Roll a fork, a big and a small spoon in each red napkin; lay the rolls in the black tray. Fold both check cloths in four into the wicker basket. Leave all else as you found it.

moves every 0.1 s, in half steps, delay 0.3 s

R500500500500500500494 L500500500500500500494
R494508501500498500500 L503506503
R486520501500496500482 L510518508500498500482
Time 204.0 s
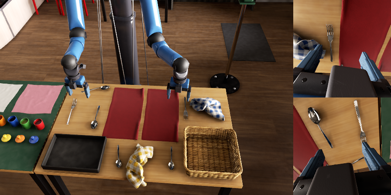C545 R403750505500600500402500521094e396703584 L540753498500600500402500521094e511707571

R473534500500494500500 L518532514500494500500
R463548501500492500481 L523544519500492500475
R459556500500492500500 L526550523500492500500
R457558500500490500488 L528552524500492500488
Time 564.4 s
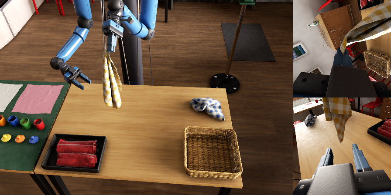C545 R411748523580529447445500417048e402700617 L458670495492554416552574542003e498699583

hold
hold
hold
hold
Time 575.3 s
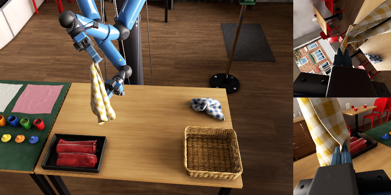C545 R439740482452514413412500548005e424693587 L448669475559554440502574567003e464681555

hold
hold
hold
hold
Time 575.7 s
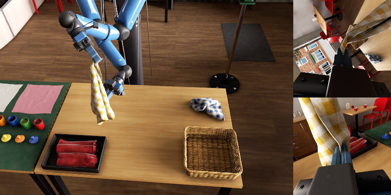C545 R439740482452514413412500548005e424693588 L448669475559554439502574567003e464681555

hold
hold
hold
hold
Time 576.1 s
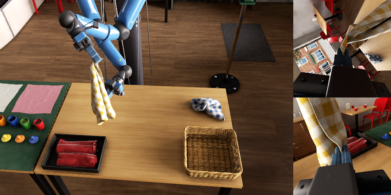C545 R439740482452514413412500548002e424693587 L448669475559554440502574567003e464681555

hold
hold
hold
hold
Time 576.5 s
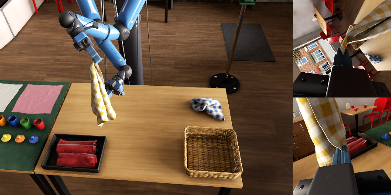C545 R439740482452514413412500548002e424693587 L448669475559554439502574567003e464681555

hold
hold
hold
hold
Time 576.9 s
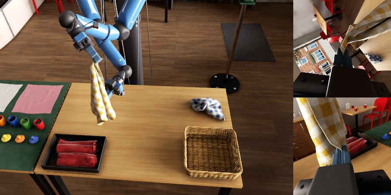C545 R439740482452514413412500548002e424693587 L448669475559554440502574567003e464681555

hold
hold
hold
hold
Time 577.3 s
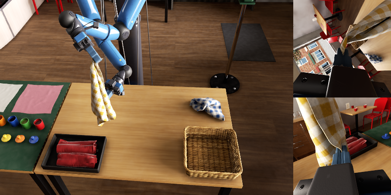C545 R439740482452514413412500548002e424693587 L448669475559554440502574567003e464681555

hold
hold
hold
hold
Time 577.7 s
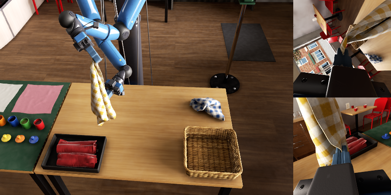C545 R439740482452514413412500548002e424693587 L448669475559554440502574567003e464681555

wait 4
R501498504503496503500 L504502501500504502500
R500496508506492509500 L511504503501508504500
R497492511511488512500 L516506506501512504500
R495490514514486515500 L518508508501516504500
R498490517512484518500 L520510507501518506500
R498490517512484518500 L522510507503518505500
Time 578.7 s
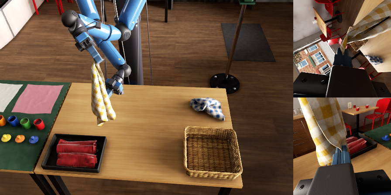C545 R439740483456517412410493543002e420695592 L450670476554555437504573568003e467683557

R497490515514484517500 L522510507503518505500
R497492515514482517500 L522510505501518506500
R495492515512482516500 L522512507501518504500
R495492515512484516500 L520510507501518504500
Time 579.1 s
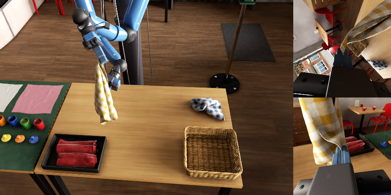C545 R438738486464521409408479532002e415698598 L454672477544558432510572568003e472687560

R495490515514484517500 L521510509503518505500
R497490515514484517500 L520510507503520505500
R497492515514484517500 L520510507501520504500
R495492515514484517500 L520510507501518504500
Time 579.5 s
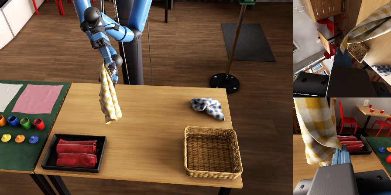C545 R438736489473527408408465517002e409699606 L459675478531561427517572567003e480692564

R495488515514484517500 L523510509503518505500
R495488515512484518500 L521510509503518505500
R495486514512484518500 L521510509501518506500
R495484514514484517500 L523510509501518506500
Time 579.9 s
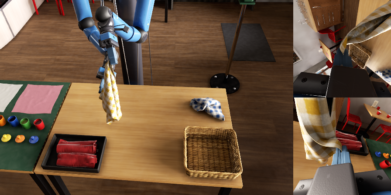C545 R437734493481536409413451499002e404700613 L464677480516563424525572565003e489696570

R497482511514482517500 L525512510503518505500
R495482512514482517500 L526514512505516505500
R494478510514484517500 L528516514505512505500
R494474508514484517500 L528516514506508507500
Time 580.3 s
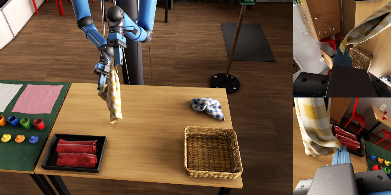C545 R436730496487543410420443484002e402700616 L469680482504565424530572563003e495698574

R494474508514484517500 L528516514508504506500
R494472508514484517500 L528518516509500504500
R493472506514484517500 L529518518511496503500
R493470506514484517500 L529518518512494505500
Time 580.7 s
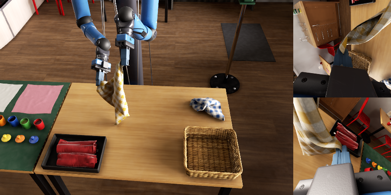C545 R435725498493552415430436467002e400700618 L475683485495568427532570564003e500699579

R493470506514484517500 L529520518512494505500
R494470508514484517500 L529518518511494503500
R494470508514484517500 L529518518511492503500
R494472508514484517500 L529518518511492503500
